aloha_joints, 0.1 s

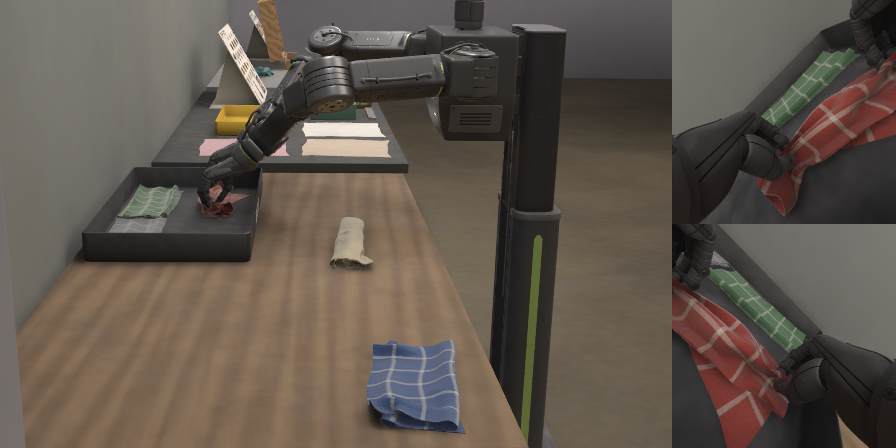R joints 93 27 -123 91 34 -49 98, 624 -109 27, 17 0 -99, 99 2 17, 0, tips 13 36 102, 18 49 105, 3 48 105, -11 45 103, -23 45 91. L joints 90 20 -120 87 36 -53 98, 622 55 28, 17 0 -99, -99 2 -17, 2, tips 15 -35 103, 18 -50 105, 4 -49 105, -11 -45 103, -23 -46 92. Torso joints 742. Base. Camera 413 2135 570, -3 -96 -27, -100 3 1
[1.577, 0.350, -2.090, 1.526, 0.622, -0.931, 1.716, 0.02, 0.015, -0.035, 0.103, 0.018, -0.050, 0.105, 0.004, -0.049, 0.105, -0.011, -0.045, 0.103, -0.023, -0.046, 0.092, 1.620, 0.472, -2.153, 1.584, 0.595, -0.852, 1.707, 0.00, 0.013, 0.036, 0.102, 0.018, 0.049, 0.105, 0.003, 0.048, 0.105, -0.011, 0.045, 0.103, -0.023, 0.045, 0.091, 0.742, 0.000, 0.000, 0.000]

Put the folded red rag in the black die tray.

[1.580, 0.343, -2.094, 1.506, 0.666, -0.915, 1.688, 0.00, 0.015, -0.049, 0.097, 0.017, -0.039, 0.101, 0.004, -0.044, 0.103, -0.010, -0.044, 0.102, -0.023, -0.046, 0.092, 1.625, 0.465, -2.156, 1.566, 0.646, -0.833, 1.675, 0.00, 0.015, 0.050, 0.096, 0.017, 0.039, 0.101, 0.003, 0.044, 0.103, -0.011, 0.044, 0.103, -0.023, 0.045, 0.091, 0.743, 0.000, 0.000, 0.000]
